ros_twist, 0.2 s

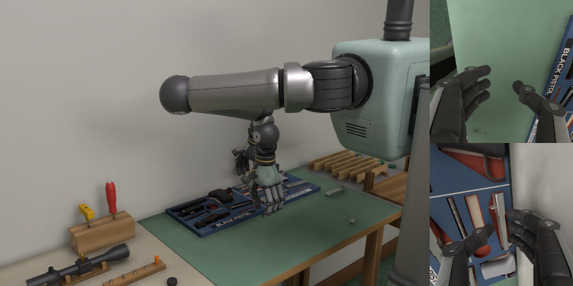R 650 -54 80, 29 -1 -96, 96 -5 29, 20, tips 0 -20 145, 23 18 147, 0 18 146, -23 18 146. L 317 175 135, 0 0 -100, 100 0 0, 34, tips 0 27 145, 23 -25 147, 0 -24 147, -23 -25 147. Base. Camera -528 1012 739, 75 -58 -32, -61 -79 0

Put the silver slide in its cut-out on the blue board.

right_twist: {linear: {x: -0.022, y: -0.025, z: -0.001}, angular: {x: -0.02, y: 0.06, z: 0.00}}
right_gripper: {position: 0.022}
right_thumb: {thumb_x: 0.000, thumb_y: -0.007, thumb_z: -0.001}
right_index: {index_x: 0.000, index_y: 0.011, index_z: 0.000}
right_middle: {middle_x: 0.000, middle_y: 0.012, middle_z: 0.000}
right_ring: {ring_x: 0.000, ring_y: 0.009, ring_z: 0.001}
left_twist: {linear: {x: 0.000, y: 0.000, z: 0.000}, angular: {x: 0.00, y: 0.00, z: 0.00}}
left_gripper: {position: 0.032}
left_thumb: {thumb_x: 0.000, thumb_y: -0.011, thumb_z: 0.001}
left_index: {index_x: 0.000, index_y: 0.010, index_z: 0.000}
left_middle: {middle_x: 0.000, middle_y: 0.007, middle_z: 0.000}
left_ring: {ring_x: 0.000, ring_y: 0.012, ring_z: 0.001}
cmd_vel: {linear: {x: 0.000, y: 0.000}, angular: {z: 0.00}}
